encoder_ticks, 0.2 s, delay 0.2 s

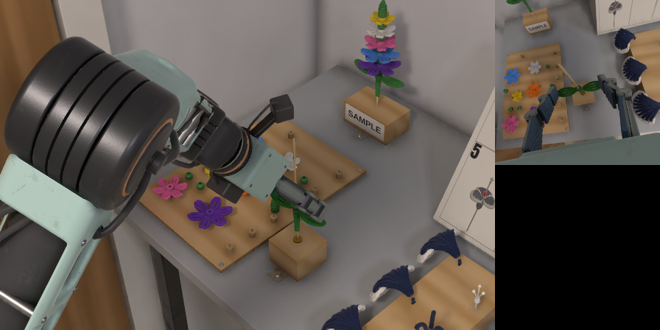R joints 49 29 55 120 93 -31 87, 589 -74 133, 56 -18 -81, -30 -95 0, 83. Torso joints 307. Base. Camera -152 -437 919, 65 38 -66, 46 -89 -6
2609,2383,2675,3417,3109,1699,3037,83,307,0,0,2048

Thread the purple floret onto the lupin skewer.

2617,2343,2704,3436,3168,1689,3018,83,307,0,0,2048
